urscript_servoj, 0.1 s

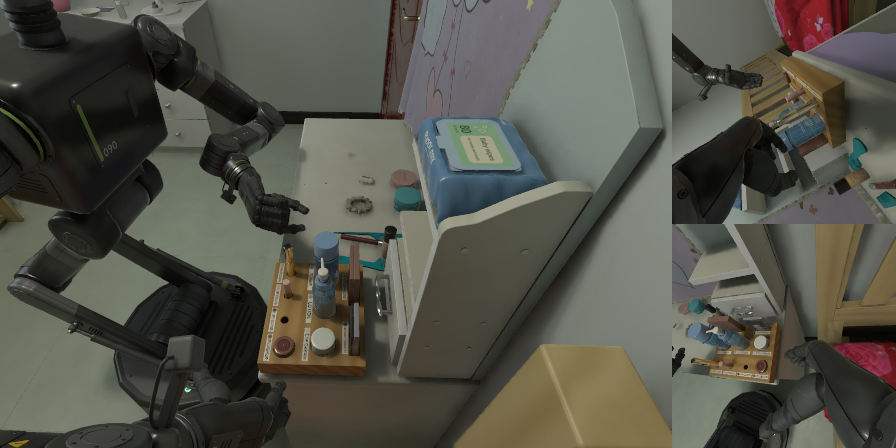R joints 104 77 -105 88 -53 66 -158, 446 -351 164, -41 67 -62, 87 7 -49, 96, tips 15 -12 123, 21 106 124, 4 106 125, -13 107 122, -28 104 102. L joints 42 27 -73 131 -19 -65 -23, 435 -19 140, 96 10 -25, -9 99 5, 17, tips 15 -24 124, 15 -70 126, 7 -43 74, -10 -40 66, -21 -39 60. Torso joints 233. Base. Camera 608 -510 639, -14 69 -71, 98 20 0
servoj([1.8070, 1.3398, -1.8381, 1.5435, -0.9168, 1.1514, -2.7598]) # right
rq_move(0) # right
set_thumb([0.015, -0.012, 0.123]) # right
set_index([0.021, 0.106, 0.124]) # right
set_middle([0.004, 0.106, 0.125]) # right
set_ring([-0.013, 0.107, 0.122]) # right
set_little([-0.028, 0.104, 0.102]) # right
servoj([0.7283, 0.4711, -1.2780, 2.2891, -0.3250, -1.1296, -0.4033]) # left
rq_move(210) # left
set_thumb([0.015, -0.024, 0.124]) # left
set_index([0.015, -0.070, 0.126]) # left
set_middle([0.007, -0.043, 0.074]) # left
set_ring([-0.010, -0.040, 0.066]) # left
set_little([-0.021, -0.039, 0.060]) # left
set_torso([0.233])
set_base([0.000, 0.000, 0.0000])

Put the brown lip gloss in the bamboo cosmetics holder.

servoj([0.8302, 0.5328, -1.1848, 2.2542, 0.0542, -1.1043, -0.3999]) # left
set_index([0.015, -0.069, 0.126]) # left
set_middle([0.007, -0.043, 0.073]) # left
set_little([-0.021, -0.039, 0.059]) # left
set_base([0.000, 0.000, -0.0004])
